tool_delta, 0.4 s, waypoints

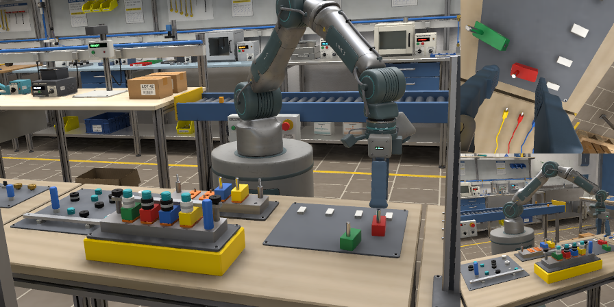R 312 421 1172, -1 100 0, 30 0 95, 65. Base. Camera 496, -2 25 97, 100 6 0

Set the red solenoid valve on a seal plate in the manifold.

R499500554 B500500500
